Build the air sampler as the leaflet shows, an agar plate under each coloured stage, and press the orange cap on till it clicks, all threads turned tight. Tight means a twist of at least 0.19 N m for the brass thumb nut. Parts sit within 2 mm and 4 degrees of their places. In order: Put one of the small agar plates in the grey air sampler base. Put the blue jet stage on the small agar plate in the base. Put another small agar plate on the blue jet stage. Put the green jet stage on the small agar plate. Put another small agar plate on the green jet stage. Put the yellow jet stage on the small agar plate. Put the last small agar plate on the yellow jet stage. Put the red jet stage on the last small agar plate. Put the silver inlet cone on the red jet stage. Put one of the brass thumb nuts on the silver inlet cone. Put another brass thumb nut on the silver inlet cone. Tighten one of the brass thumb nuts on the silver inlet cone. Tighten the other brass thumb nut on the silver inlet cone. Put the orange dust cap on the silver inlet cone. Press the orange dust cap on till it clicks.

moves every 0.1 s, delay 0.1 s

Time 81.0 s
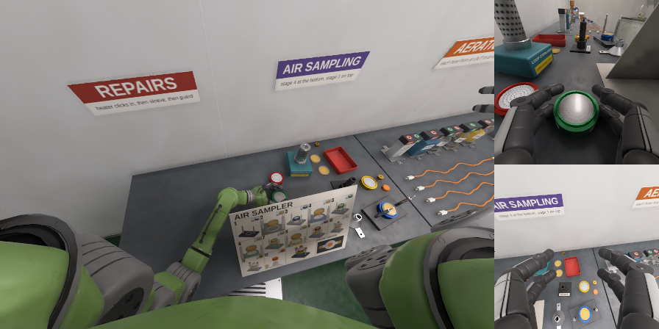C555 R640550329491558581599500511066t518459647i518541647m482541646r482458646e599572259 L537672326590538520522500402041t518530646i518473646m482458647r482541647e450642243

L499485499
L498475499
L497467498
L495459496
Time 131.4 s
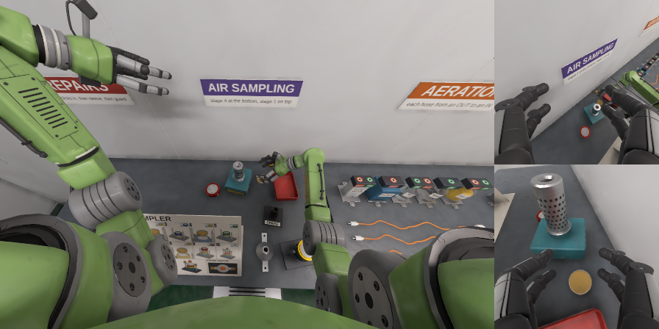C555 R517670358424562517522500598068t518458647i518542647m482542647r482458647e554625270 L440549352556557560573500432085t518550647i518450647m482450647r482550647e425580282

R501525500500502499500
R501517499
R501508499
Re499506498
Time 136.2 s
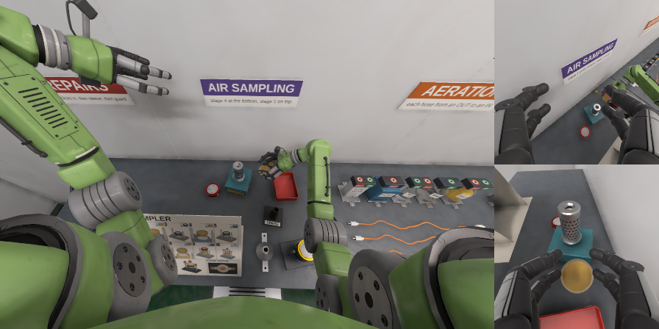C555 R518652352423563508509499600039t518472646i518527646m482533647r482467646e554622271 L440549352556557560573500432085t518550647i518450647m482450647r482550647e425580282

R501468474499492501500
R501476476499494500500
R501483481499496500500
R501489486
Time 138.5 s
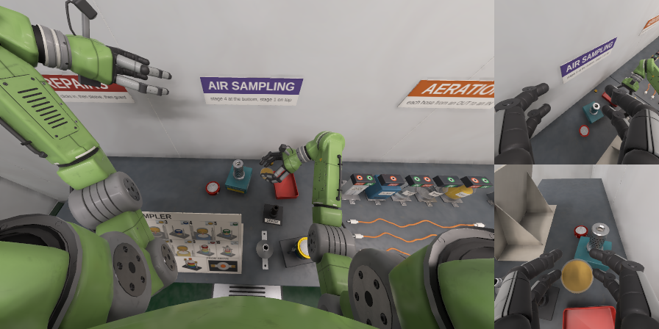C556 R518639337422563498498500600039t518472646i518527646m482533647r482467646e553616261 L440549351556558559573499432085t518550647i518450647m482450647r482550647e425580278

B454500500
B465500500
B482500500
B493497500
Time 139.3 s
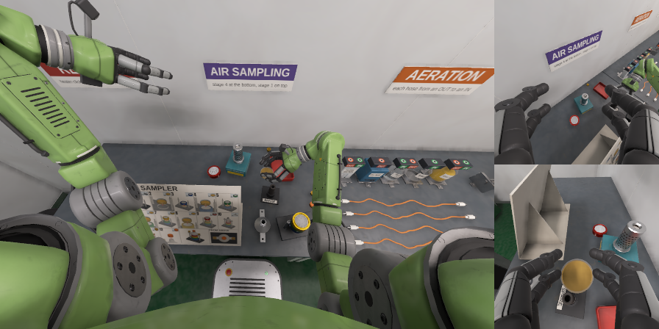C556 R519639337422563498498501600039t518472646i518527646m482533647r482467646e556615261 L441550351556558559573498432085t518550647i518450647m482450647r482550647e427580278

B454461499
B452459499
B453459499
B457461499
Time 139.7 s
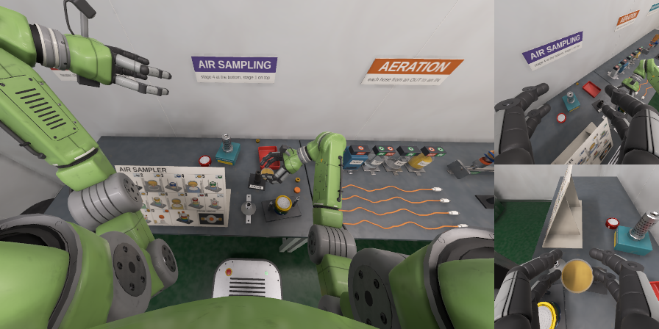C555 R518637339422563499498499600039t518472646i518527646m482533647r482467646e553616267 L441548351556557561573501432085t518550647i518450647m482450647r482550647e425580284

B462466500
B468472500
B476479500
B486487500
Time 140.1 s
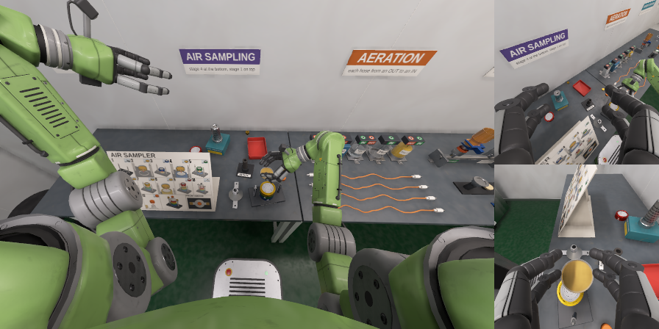C555 R518638339422562499498500600039t518472646i518527646m482533647r482467646e552616266 L440549352556557560573500432085t518550647i518450647m482450647r482550647e424580283

hold
hold
hold
hold
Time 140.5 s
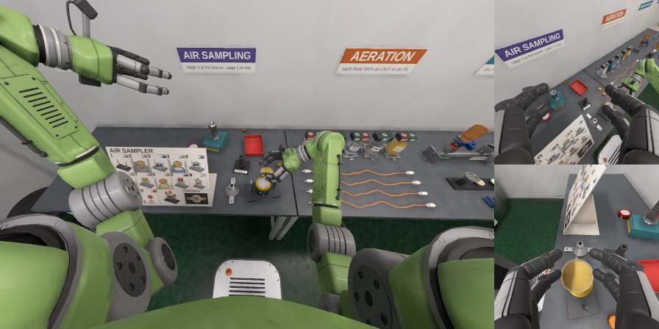C555 R518638340422562499498499600039t518472646i518527646m482533647r482467646e553616267 L440548352556557560573500432085t518550647i518450647m482450647r482550647e424580284

hold
hold
hold
hold
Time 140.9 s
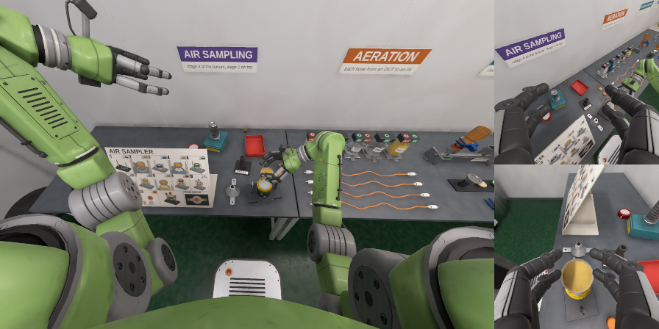C555 R518638339422563499498500600039t518472646i518527646m482533647r482467646e554616265 L440549351556557560573500432085t518550647i518450647m482450647r482550647e425580282

hold
hold
hold
hold
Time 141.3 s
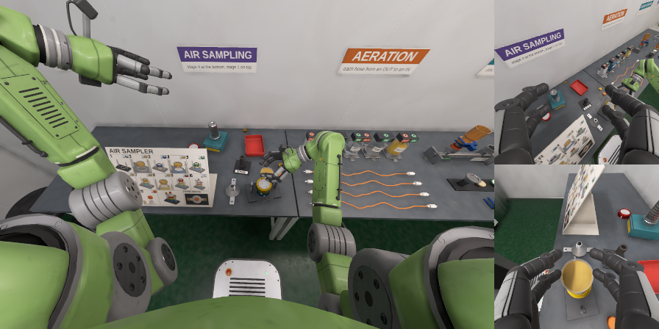C555 R518638339422563499498500600039t518472646i518527646m482533647r482467646e554616266 L440549352556557560573500432085t518550647i518450647m482450647r482550647e425580282

hold
hold
hold
hold
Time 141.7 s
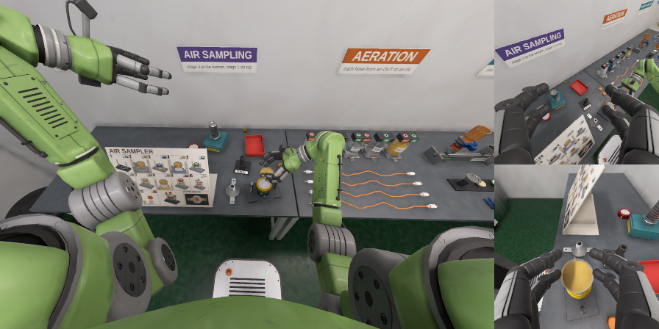C555 R518638339422563499498500600039t518472646i518527646m482533647r482467646e554616266 L440549352556557560573500432085t518550647i518450647m482450647r482550647e425580283

hold
hold
hold
hold
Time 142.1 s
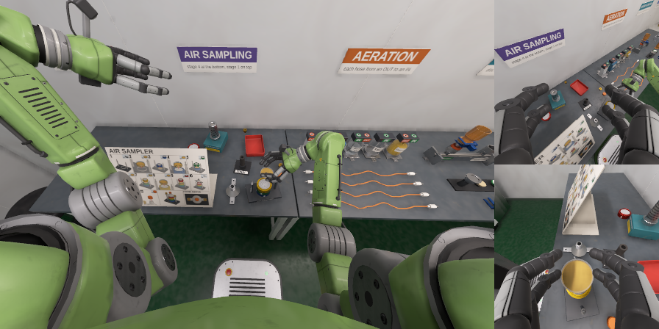C555 R518638339422563499498500600039t518472646i518527646m482533647r482467646e554616265 L440549352556557560573500432085t518550647i518450647m482450647r482550647e425580282

hold
hold
hold
R500506500
R500513500
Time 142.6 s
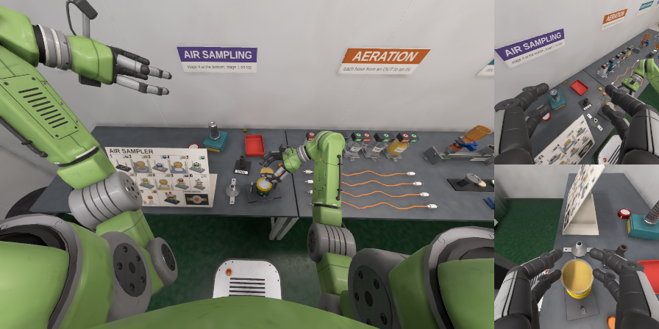C555 R518638339422563499498500600039t518472646i518527646m482533647r482467646e554616265 L440549352556557560573500432085t518550647i518450647m482450647r482550647e425580282

R500522500
R500529500
R500533500
R500531499500500499500
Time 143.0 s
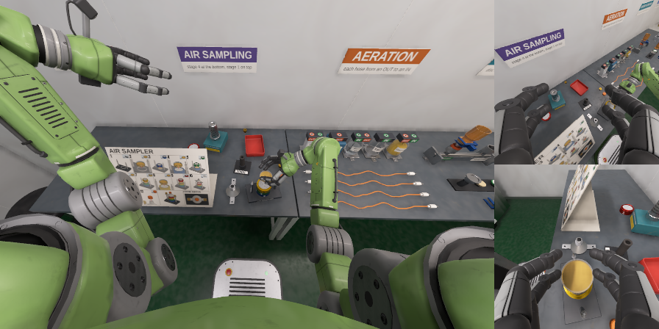C555 R518647340422563499498500600039t518472646i518527646m482533647r482467646e553620265 L440549352556557560573500432085t518550647i518450647m482450647r482550647e425580282

R500524499
R501516499
R501508499
hold
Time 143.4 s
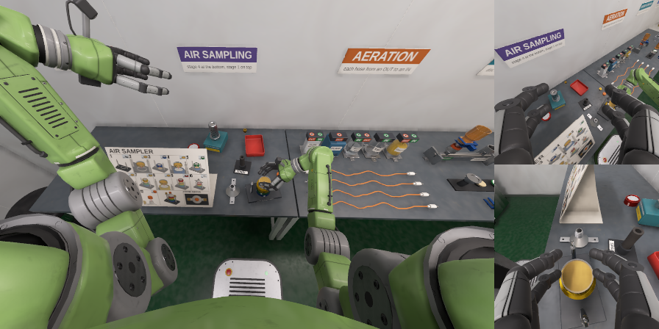C555 R518658340422563498498500600039t518472646i518527646m482533647r482467646e553623265 L440549352556557560573500432085t518550647i518450647m482450647r482550647e425580282

hold
hold
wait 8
R500502499
R500504499
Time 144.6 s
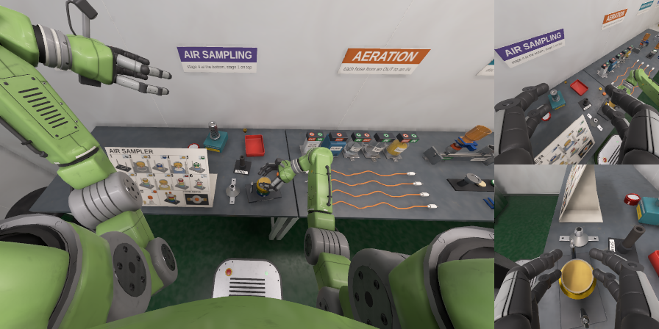C555 R518659340423563499498500600039t518472646i518527646m482533647r482467646e553623264 L440549352556557560573500432085t518550647i518450647m482450647r482550647e425580282

R500505499
R500505499
R500504499
R501503499
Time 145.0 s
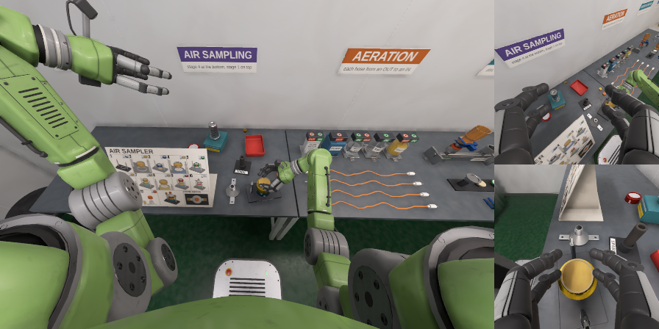C555 R518661340423563498498500600039t518472646i518527646m482533647r482467646e553624264 L440549352556557560573500432085t518550647i518450647m482450647r482550647e425580282

hold
hold
R500500499
hold
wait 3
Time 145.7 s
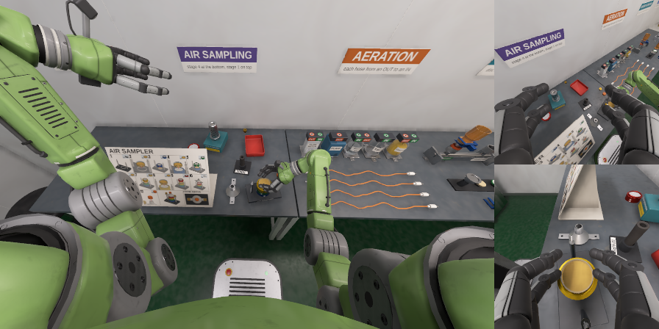C555 R518662340423563499498500600039t518472646i518527646m482533647r482467646e553624264 L440549352556557560573500432085t518550647i518450647m482450647r482550647e425580282

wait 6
Ri500501500m500495499r500504499
Rt500495501i500506501m500500499r500499500
Rt500489501i500512501m500506500r500494500
Rt500488500i500513500m500508500r500492500
Rm500508500r500492500
Rt500496500i500505500m500504500r500495500
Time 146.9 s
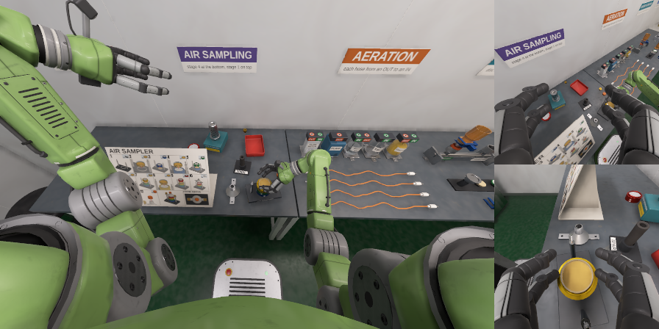C555 R518662340423563499498500600061t518461647i518538647m482539646r482462646e553624264 L440549352556557560573500432085t518550647i518450647m482450647r482550647e425580282

Rr500498500
hold
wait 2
R500492499
R500483499
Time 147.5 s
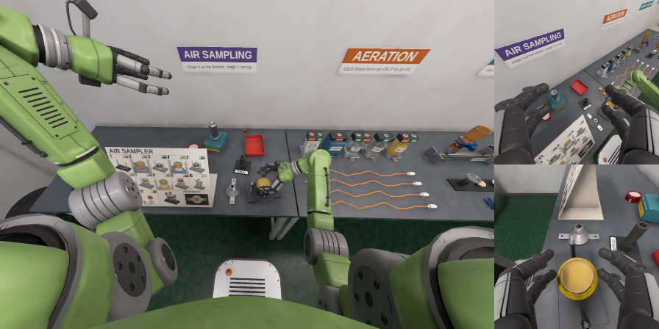C555 R518662340423563498498500600067t518458647i518541647m482541646r482459646e553624264 L440549352556557560573500432085t518550647i518450647m482450647r482550647e425580282

R499473498
R496466496500501499500t500497500i500503500m500503500r500497500
R491458494500502498500t500492500i500508500m500509500r500492500
R485451491500503498500t500491500i500510500m500510500r500491500
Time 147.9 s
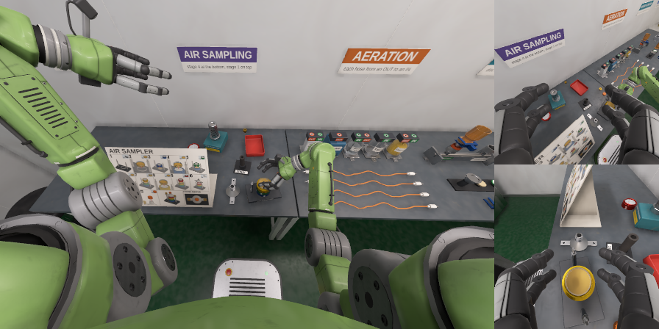C555 R516650339423564500499500600069t518457647i518543647m482542646r482457646e553621264 L440549352556557560573500432085t518550647i518450647m482450647r482550647e425580282

R479450487500503497500r500493500e494488492
R474452484500504497500i500504500r500496500e493491493
R470455482500504498500
R467459480500503498500
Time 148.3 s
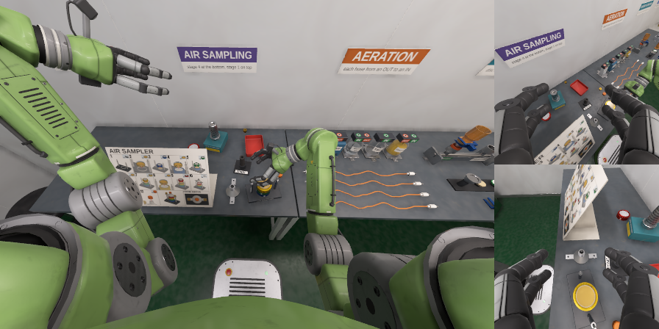C555 R507629334427568505505499600086t518449647i518551647m482551646r482449647e550616260 L440549352556557560573500432085t518550647i518450647m482450647r482550647e425580282

R466462479499503498500
R465465479499503498500e491492498
R469472481500502498500e492496500
R474478484500501499500e492500503 Le500500500
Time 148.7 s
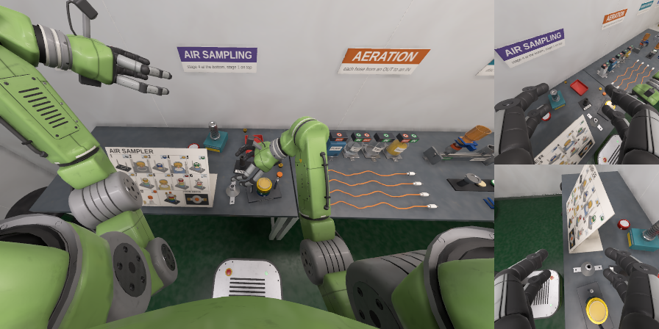C555 R492613325430571508510499599086t518449647i518551647m482551646r482449647e546611257 L440548352556557560573500432085t518550647i518450647m482450647r482550647e425580283

R481484488500501500500
R487490491
R494494494
R499498497
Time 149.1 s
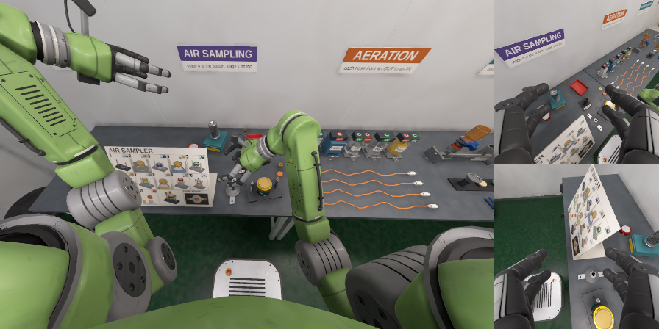C555 R484606321431571509512499599086t518449647i518551647m482551646r482449647e544610257 L440548352556557560573500432085t518550647i518450647m482450647r482550647e425579282

hold
hold
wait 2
R501497499 L501497498
R501491499e499495504 L501491498e500492501
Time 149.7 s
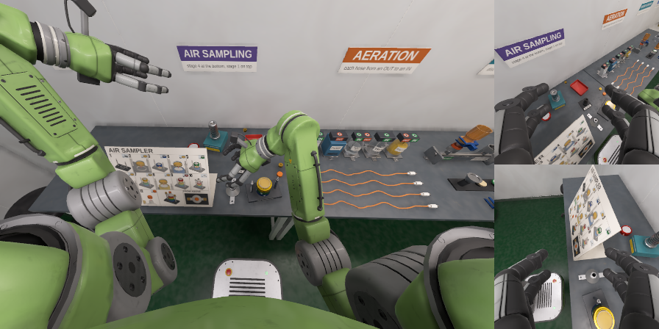C555 R484606321430571509512499599086t518449647i518551647m482551646r482449647e544610257 L440548352556557560573500432085t518550647i518450647m482450647r482550647e425579282

R501486499e499491505 L501485498e500486501
R501486499500500500500e500488502 L501485498e500486501
R501488499e500488500 L501488499e500489501
Re501492499 Le501494500
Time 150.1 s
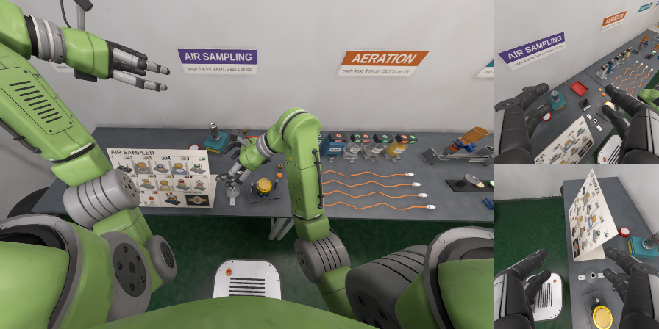C555 R484605321430571509512499599086t518449647i518551647m482551646r482449647e543610258 L440546352556557560573500432085t518550647i518450647m482450647r482550647e425578283

hold
hold
hold
hold
R501499498 B502502500
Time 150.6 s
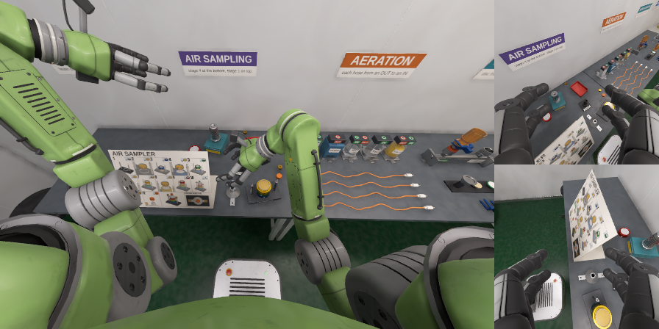C555 R484606321431571509512500599086t518449647i518551647m482551646r482449647e544610258 L440547352556557560573500432085t518550647i518450647m482450647r482550647e425578282

B510507500
B521515500
L498501503 B531523500
B539530500
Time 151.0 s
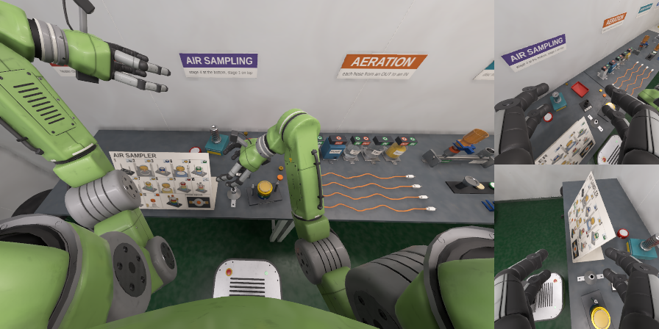C555 R483605322430571509512499599086t518449647i518551647m482551646r482449647e542610261 L440546352556557560573501432085t518550647i518450647m482450647r482550647e423578285

B546534500
B550537501
B551538501
B549537500
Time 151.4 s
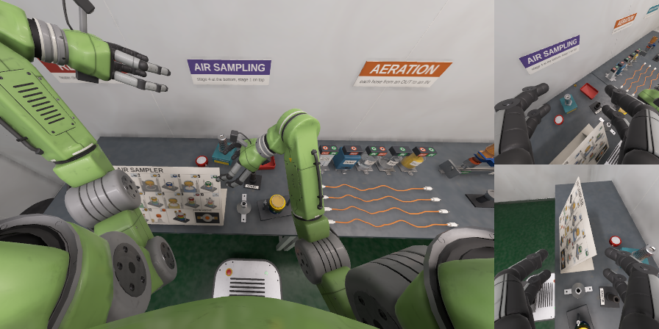C555 R484606321431571508512500599086t518449647i518551647m482551646r482449647e544610258 L440547352556557560573500432085t518550647i518450647m482450647r482550647e425578282

B545534500
B539529500
B531523500
B521515500
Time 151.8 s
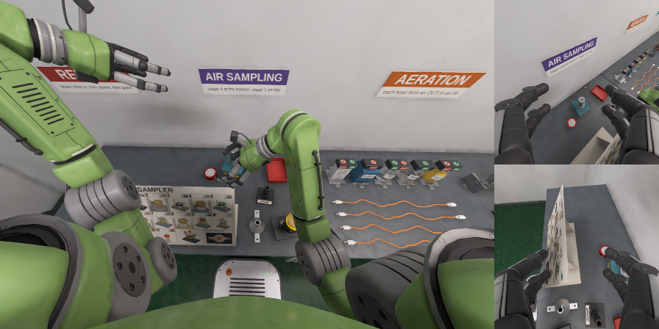C555 R484606320431572508512500599086t518449647i518551647m482551646r482449647e544609257 L441547351556557560573500432085t518550647i518450647m482450647r482550647e426578281

B510507500
B507502500
B515500500
B528500500
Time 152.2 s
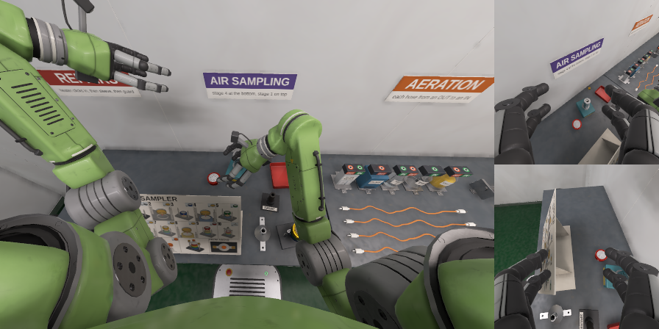C555 R484605320431572508512500599086t518449647i518551647m482551646r482449647e545609256 L441547351556557560573500432085t518550647i518450647m482450647r482550647e426578281

B538500501
B542500501
B541501500
B533501500
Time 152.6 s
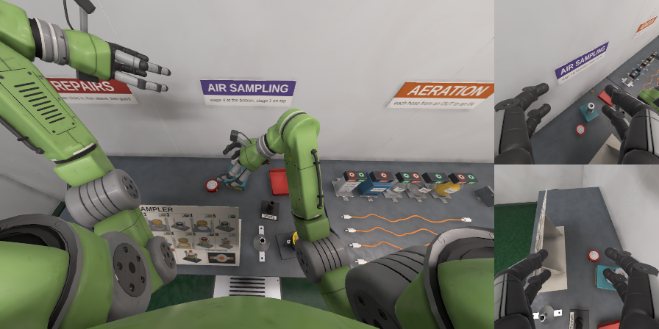C555 R484605322431571509512499599086t518449647i518551647m482551646r482449647e543610260 L440547353556557560573500432085t518550647i518450647m482450647r482550647e425578284

B521500500
hold
hold
hold
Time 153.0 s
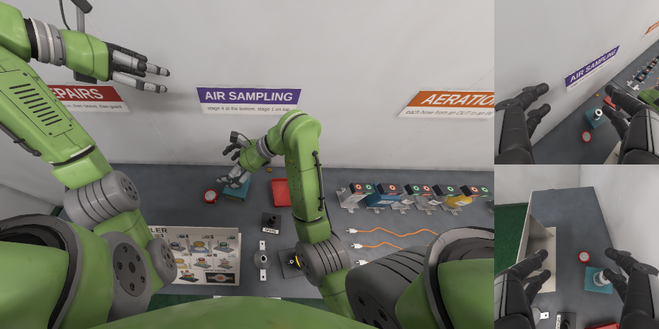C555 R484606319431571508512500599086t518449647i518551647m482551646r482449647e544609254 L440547350556557560573500432085t518550647i518450647m482450647r482550647e425578278

hold
hold
hold
hold
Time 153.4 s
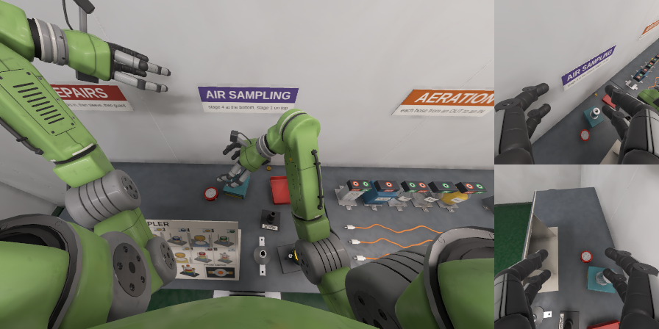C555 R484605321431571509512499599086t518449647i518551647m482551646r482449647e543610260 L440546352556557560573500432085t518550647i518450647m482450647r482550647e425578284

hold
hold
hold
R497504500 L501499498
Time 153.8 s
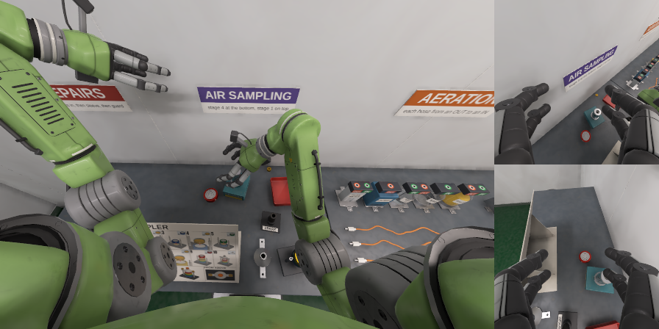C555 R484605320430571508512500599086t518449647i518551647m482551646r482449647e544609257 L440547351556557560573500432085t518550647i518450647m482450647r482550647e425578282

R493511505
R488518508500501499500
R484523508
R479529508500502499500
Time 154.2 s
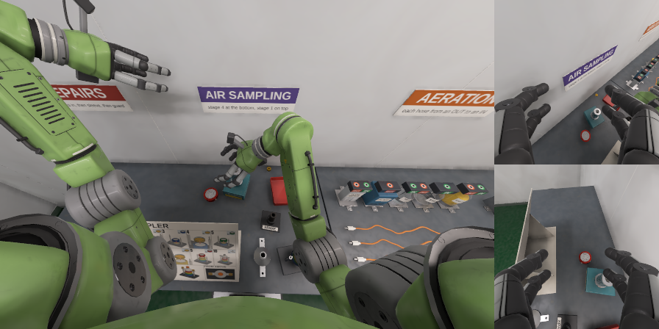C555 R480610323431572509512500599086t518449647i518551647m482551646r482449647e542612259 L440547352556557560573500432085t518550647i518450647m482450647r482550647e425578283

R477534509500502499500
R475539510500503499500
R475542511500503498500
R475543512500503498500
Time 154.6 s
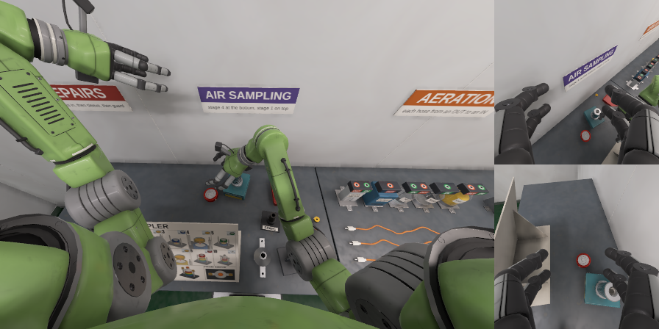C555 R470624327433573510515500599086t518449647i518551647m482551646r482449647e539618260 L440547352556557560573500432085t518550647i518450647m482450647r482550647e425578282

R476544512501504498500
R478544510501504498500
R480545508500504498500
R482547508500504498500
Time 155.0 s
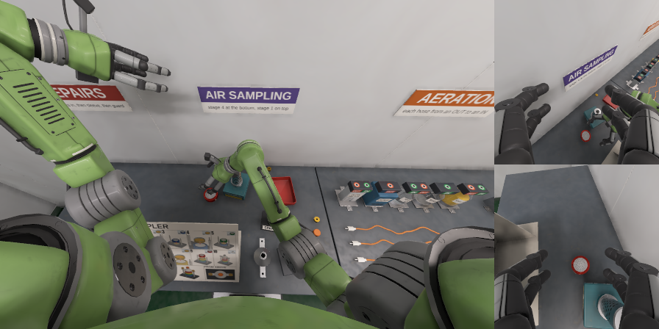C555 R460644333436576513519500598086t518449647i518551647m482551646r482449647e536623262 L440547352556557560573500432085t518550647i518450647m482450647r482550647e425578282

R484548507500503498500
R488547505500503498500
R491545504500503499500
R494540502
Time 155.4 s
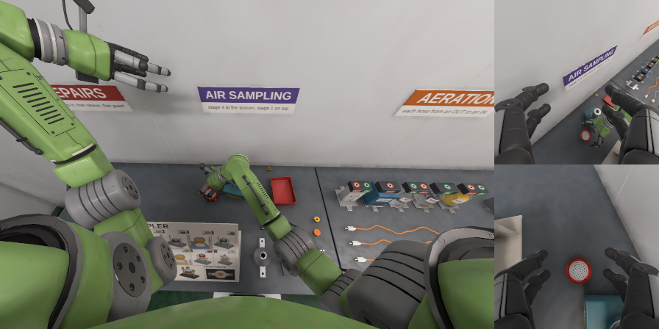C555 R452664336439578514523500597086t518449647i518551647m482551646r482449647e533627263 L440547352556557560573500432085t518550647i518450647m482450647r482550647e425578282

R497533501501502500500
R500523500
R502515498
R501507498
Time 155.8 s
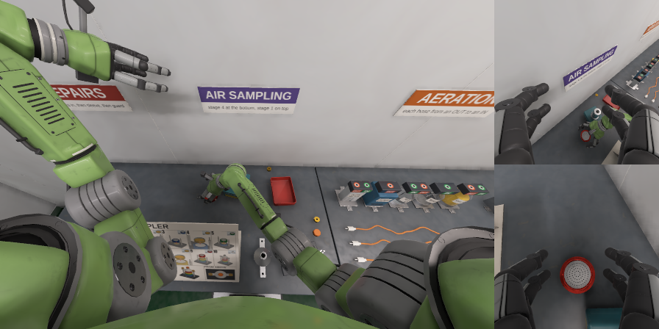C555 R450679337440579516526500597086t518449647i518551647m482551646r482449647e532629263 L441547352556557560573500432085t518550647i518450647m482450647r482550647e425578282

R501503499
hold
hold
hold
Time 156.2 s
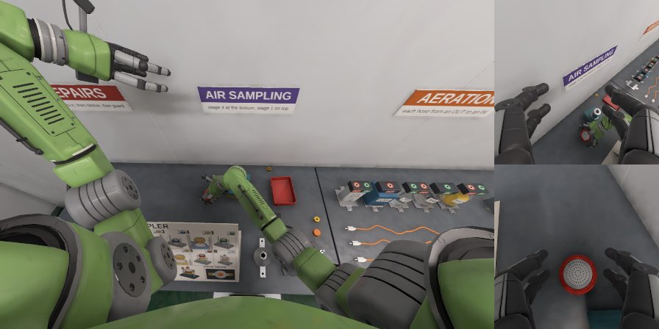C555 R450681337440579516526500597086t518449647i518551647m482551646r482449647e532630263 L440547352556557560573500432085t518550647i518450647m482450647r482550647e425578282

hold
R501498499
R501498500
hold
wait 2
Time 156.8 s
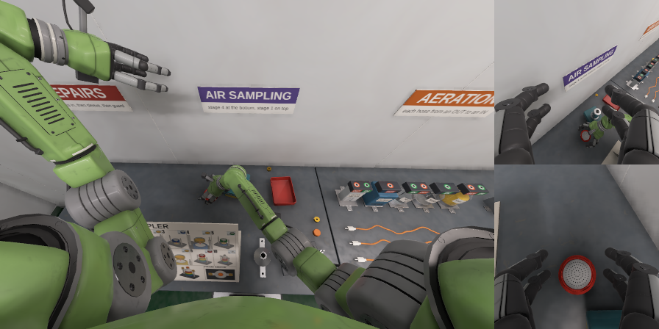C555 R450681337440579516526499597086t518449647i518551647m482551646r482449647e532629263 L441547352556557560573500432085t518550647i518450647m482450647r482550647e425578282

R501503499500500499500e498492502
R501508499e498493503
R500512500e498498503
R501514499t500505500i500498500m500497500r500503500e499503503
